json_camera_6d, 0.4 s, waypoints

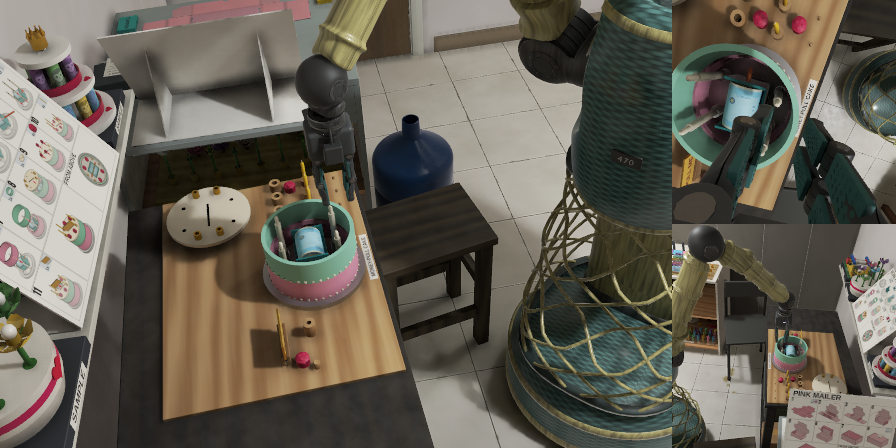R 0 -67 1380, 10 71 69, 98 -19 5, 32. Camera 1104, -11 -71 -69
{"arm": {"position": [0.000, -0.067, 1.380], "rotation": [-0.170, -0.675, 0.718, 0.980, -0.190, 0.054], "gripper": 0.032}}

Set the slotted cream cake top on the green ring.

{"arm": {"position": [-0.132, -0.125, 1.455], "rotation": [-0.170, -0.676, 0.717, 0.980, -0.193, 0.051], "gripper": 0.032}}
